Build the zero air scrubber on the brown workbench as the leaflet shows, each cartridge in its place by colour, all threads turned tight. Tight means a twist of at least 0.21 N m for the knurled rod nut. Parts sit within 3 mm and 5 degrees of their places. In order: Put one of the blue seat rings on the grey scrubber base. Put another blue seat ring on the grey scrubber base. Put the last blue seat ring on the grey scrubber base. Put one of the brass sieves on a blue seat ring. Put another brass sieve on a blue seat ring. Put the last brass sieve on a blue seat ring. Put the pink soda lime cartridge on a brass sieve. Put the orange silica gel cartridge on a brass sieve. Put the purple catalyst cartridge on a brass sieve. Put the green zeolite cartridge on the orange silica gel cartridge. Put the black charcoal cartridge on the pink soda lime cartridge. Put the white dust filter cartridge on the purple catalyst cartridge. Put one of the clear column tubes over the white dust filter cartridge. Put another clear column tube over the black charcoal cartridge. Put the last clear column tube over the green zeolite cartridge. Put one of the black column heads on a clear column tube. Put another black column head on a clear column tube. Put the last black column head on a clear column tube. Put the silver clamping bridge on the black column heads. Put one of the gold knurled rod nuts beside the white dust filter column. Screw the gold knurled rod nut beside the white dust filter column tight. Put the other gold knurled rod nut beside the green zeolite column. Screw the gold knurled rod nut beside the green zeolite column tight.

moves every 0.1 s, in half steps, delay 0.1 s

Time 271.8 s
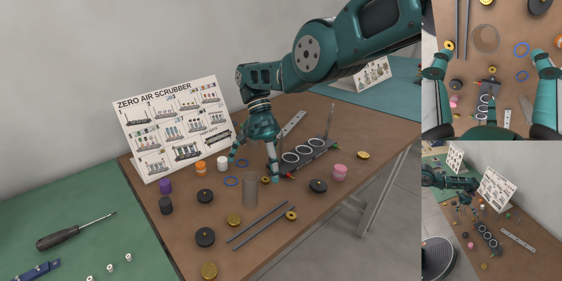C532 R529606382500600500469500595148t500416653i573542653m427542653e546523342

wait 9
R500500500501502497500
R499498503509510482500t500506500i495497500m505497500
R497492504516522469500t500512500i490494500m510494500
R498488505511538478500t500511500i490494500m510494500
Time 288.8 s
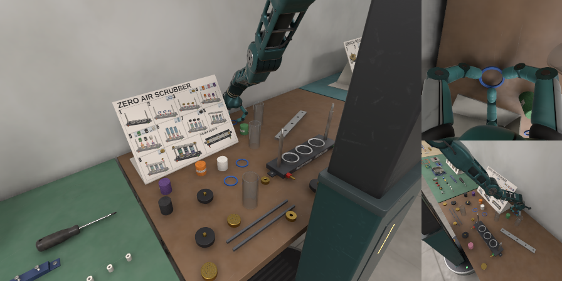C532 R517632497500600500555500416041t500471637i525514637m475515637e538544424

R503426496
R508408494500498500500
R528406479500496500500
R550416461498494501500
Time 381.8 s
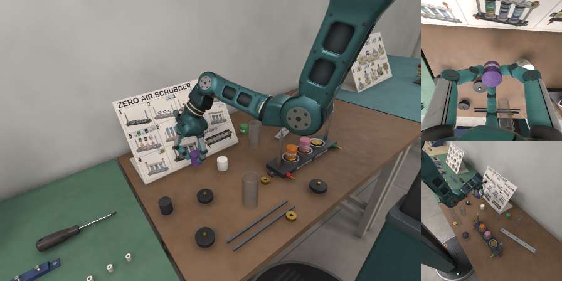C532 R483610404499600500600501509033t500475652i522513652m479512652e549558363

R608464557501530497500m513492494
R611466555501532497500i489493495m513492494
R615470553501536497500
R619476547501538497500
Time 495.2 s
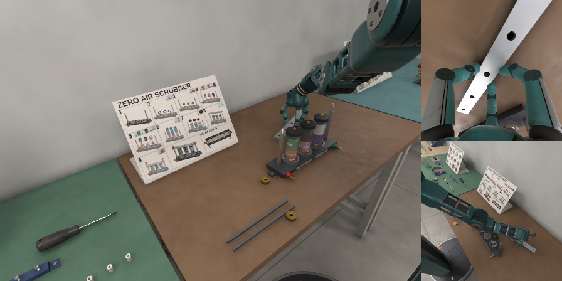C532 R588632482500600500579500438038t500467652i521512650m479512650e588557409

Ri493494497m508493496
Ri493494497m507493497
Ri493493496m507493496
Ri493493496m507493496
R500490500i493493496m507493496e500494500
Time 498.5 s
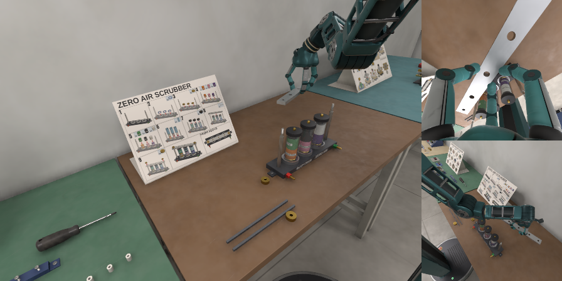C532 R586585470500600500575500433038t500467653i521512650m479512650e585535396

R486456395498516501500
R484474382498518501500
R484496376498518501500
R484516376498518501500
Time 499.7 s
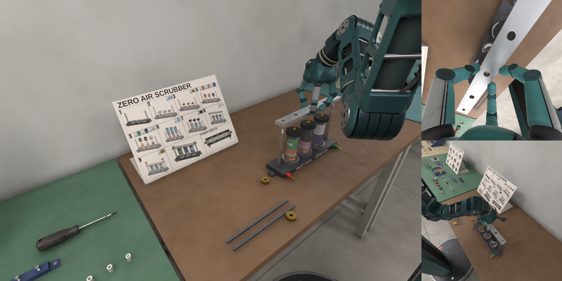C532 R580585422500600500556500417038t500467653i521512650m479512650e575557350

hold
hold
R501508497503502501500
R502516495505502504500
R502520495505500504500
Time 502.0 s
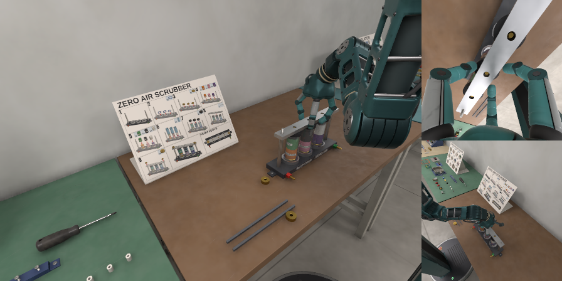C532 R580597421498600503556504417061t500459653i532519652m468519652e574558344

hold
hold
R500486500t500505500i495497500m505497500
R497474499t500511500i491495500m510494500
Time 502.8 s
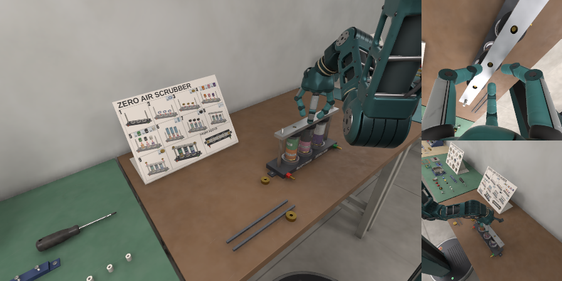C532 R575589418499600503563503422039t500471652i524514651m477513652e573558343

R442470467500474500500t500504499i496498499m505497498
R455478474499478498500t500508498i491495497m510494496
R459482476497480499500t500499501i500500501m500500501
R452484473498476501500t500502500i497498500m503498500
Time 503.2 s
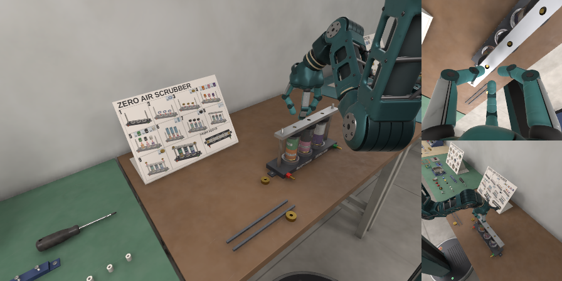C532 R565584412500600503574502433023t500478650i517510650m484509649e573558341

R432486459498462501500t500497502i505503503m494504503
R413492448497452499500t500498501
R409506445499450498500
R417518453500452500500i502501500
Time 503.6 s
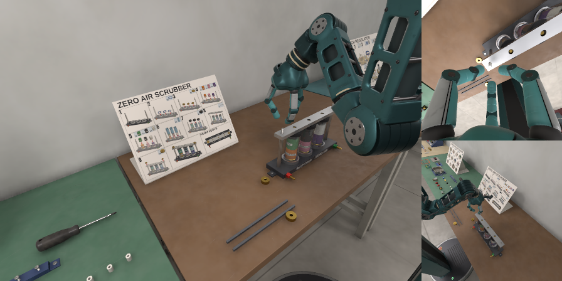C532 R549582403500600501591501458032t500475652i521512653m479512652e572558339

R440520466498464501500
R461520477496476502500
R462526479499478503500
R452536473498472501500
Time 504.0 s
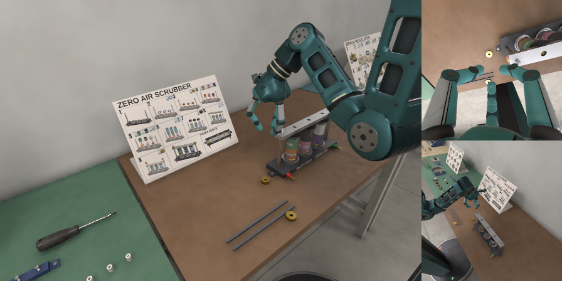C532 R537586396500600501598500482034t500474652i522513652m478512652e573558336

R444556466498468501500
R442578467498468501500
R460594475500478500500
R481598489501488502500
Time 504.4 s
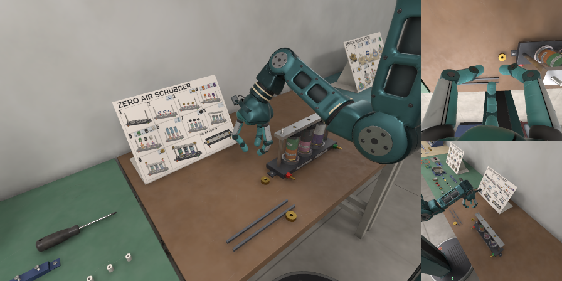C532 R525600389501600500600499505034t500474652i522513652m478512652e575557335

R496580497
R503554501
R503528501
hold
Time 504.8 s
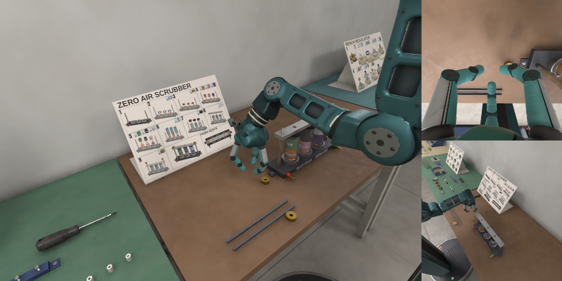C532 R524616388500600500600500508034t500474652i522513652m478512652e576557333

hold
hold
B496500500
B485500500
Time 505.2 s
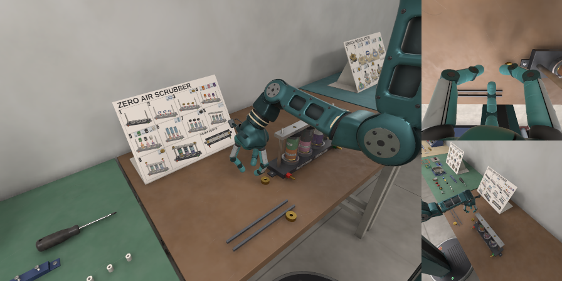C532 R524616388500600500600500508034t500474652i522513652m478512652e576557333

B471500500
B457500500
B448500500
B444500501
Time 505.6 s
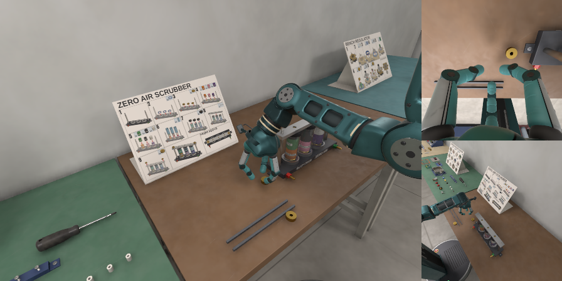C532 R534616374500600500600500508034t500474652i522513652m478512652e586557319

B446500501
B452500501
B463500500
B478500500
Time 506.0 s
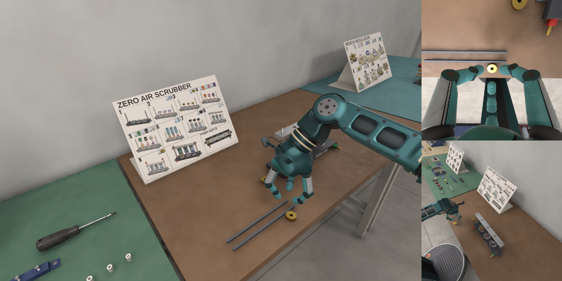C532 R545616357500600500600500508034t500474652i522513652m478512652e596557304

B492500500
hold
hold
hold
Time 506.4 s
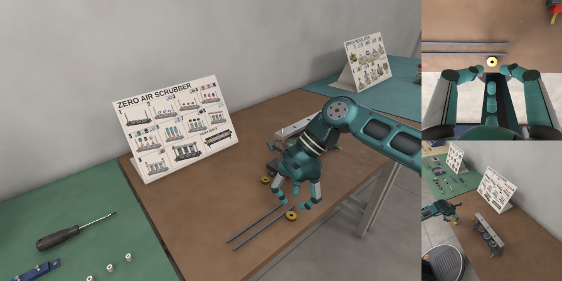C532 R547616355500600500600500508034t500474652i522513652m478512652e599557300

hold
hold
hold
hold
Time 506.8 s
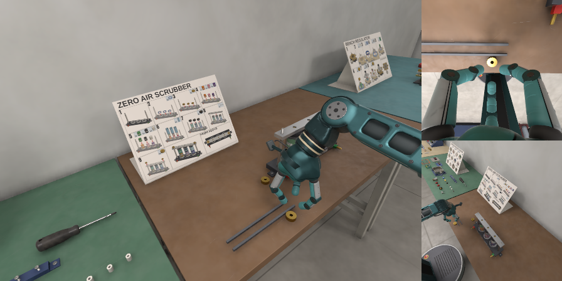C532 R547616354500600500600500508034t500474652i522513652m478512652e599557300

hold
R501520502
R502538499
R504540498
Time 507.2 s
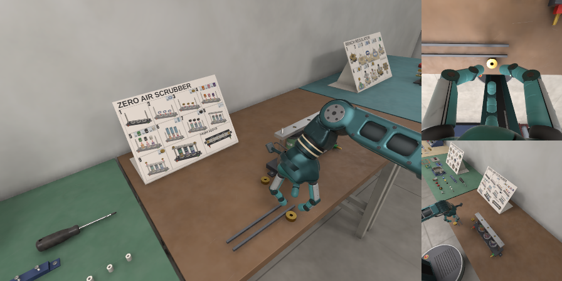C532 R547619355500600500600500508034t500474652i522513652m478512652e599557300

R503534501
R501520502
hold
R500500500
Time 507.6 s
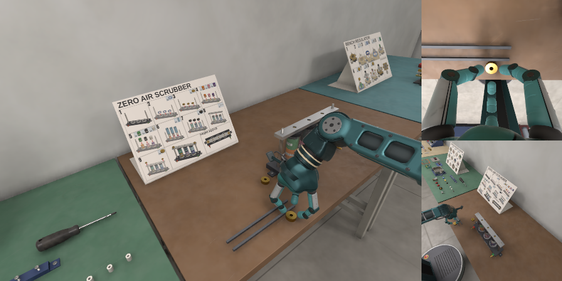C532 R547625355500600500600500508034t500474652i522513652m478512652e599557300

hold
hold
R500500500
hold
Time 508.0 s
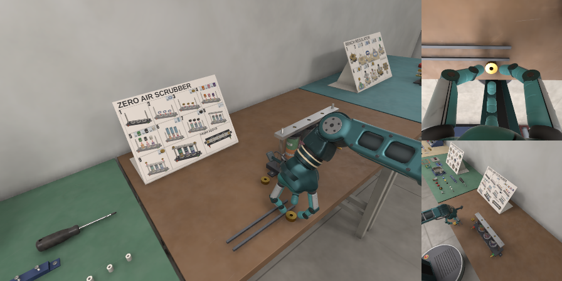C532 R547625354500600500600500508034t500474652i522513652m478512652e599557300

hold
R501516497
R504532494
R504534494
R501530497
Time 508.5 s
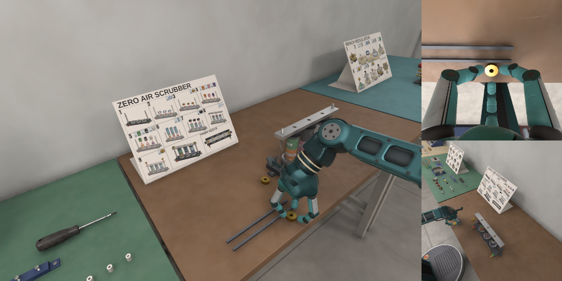C532 R548630354500600500600500508034t500474652i522513652m478512652e599557300

R500518500
hold
hold
Rt500505500i496498500m504498500
hold
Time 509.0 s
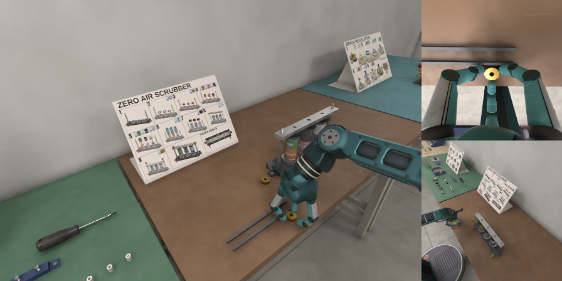C532 R548632353500600500600500508034t500475652i522513652m478512652e598557301

Rt500505500i496498500
Rt500500501i496498500m504498500
Rt500499500i501500500m504498500
Rm504498500
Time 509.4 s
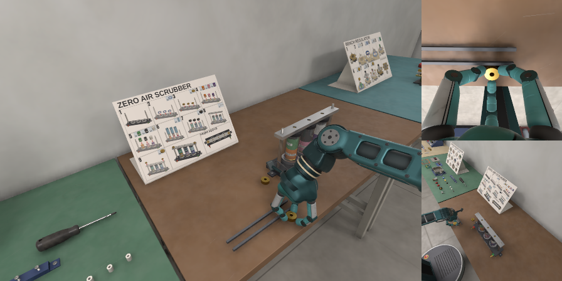C532 R548632354500600500600500508026t500479653i519511653m482510652e598557300

Rm504498500
Rm504498500
Rt500501500i499499500m501500500
Rt500505498i494496497m505497497
Rt500510496i488493495m510494494
Rt500511495i487492493m513493492
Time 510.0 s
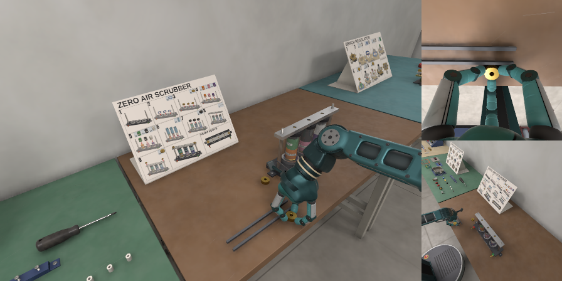C532 R548632353500600500600500508024t500478652i519511652m486508652e598557300

Ri487493494m512493493
Rt500510496
hold
hold
R500490500
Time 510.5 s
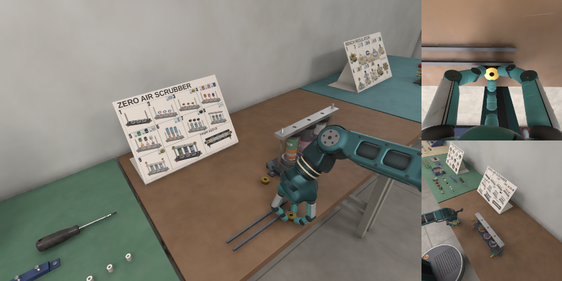C532 R548633354500600500600500508021t500479652i518510651m487507651e598557300

R502480499
R500484500
R500494500
hold
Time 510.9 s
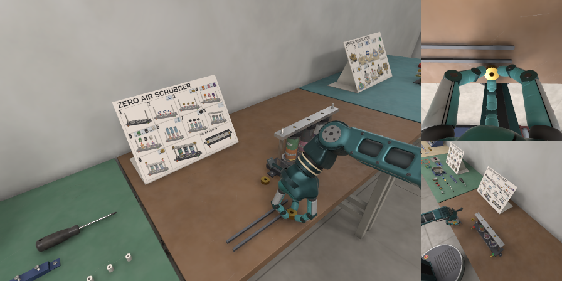C532 R548630353500600500600500508021t500479652i518511652m487507651e599557300

hold
R500488500
R501478502500502500500
R503474505
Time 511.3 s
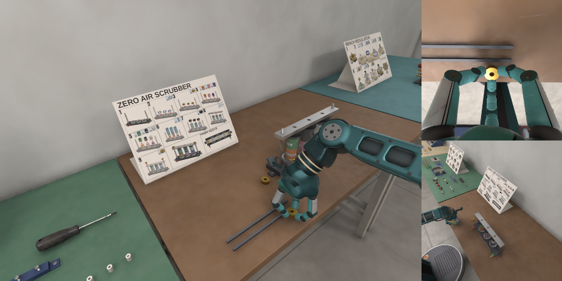C532 R548628354500600500600500508021t500479652i518511652m487507651e599557300

R508474512500504500500
R522462534500510500500
R535448556500516500500
R547436575500520500500
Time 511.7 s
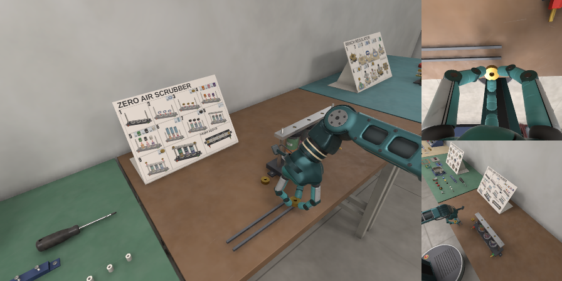C532 R551620359500600500600500502021t500479652i518511652m487507651e598557300

R555428586499522498500m511494494
R559424593499520498500
R560426595499518498500
R563430596499514498500
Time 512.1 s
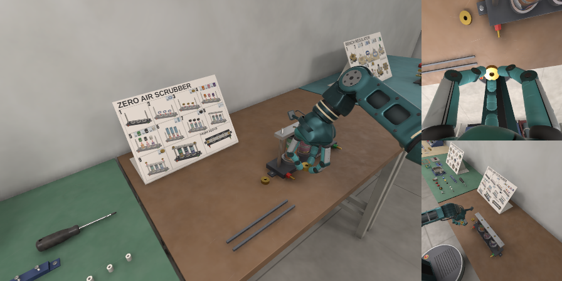C532 R563605377499600500599501487021t500479652i518511652m487507651e594558309

R564434598501512497500
R565440601501510497500
R566446603500508500500
R566456603500506500500
